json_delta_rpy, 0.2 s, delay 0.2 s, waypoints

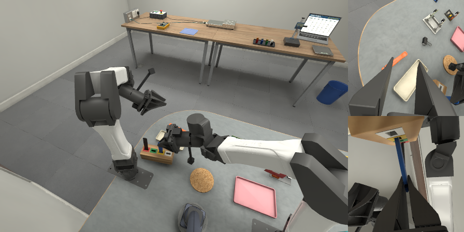R 180 205 110, -17 94 -29, -98 -18 0, 7. L 356 271 179, 26 -77 -58, -82 -49 28, 40. Camera -88 31 643, 61 26 -75, 39 -92 0

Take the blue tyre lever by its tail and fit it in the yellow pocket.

{"right": {"position": {"x": -0.5, "y": -1.5, "z": -0.4}, "rotation": {"roll": -0.2, "pitch": 0.0, "yaw": -0.5}, "grip": 0.34}, "left": {"position": {"x": -0.1, "y": 0.0, "z": -0.2}, "rotation": {"roll": 0.4, "pitch": -0.3, "yaw": 0.0}}}
